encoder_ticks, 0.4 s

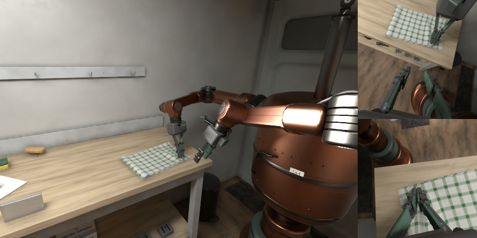R joints -19 88 15 107 -77 83 -89, 351 -453 32, -4 28 -96, 99 15 0, 3. L joints 111 24 -85 119 83 -51 41, 380 -249 133, 5 -43 -90, -99 -13 0, 45. Torso joints 375. Camera 880 291 558, -53 -78 -33, -84 55 5
1834,3044,2220,3270,1175,2992,1030,3,3311,2318,1082,3405,2995,1463,2520,45,375

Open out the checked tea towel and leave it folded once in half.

1770,2962,2351,3211,1201,2985,1049,5,3320,2186,1080,3284,2988,1455,2536,45,375
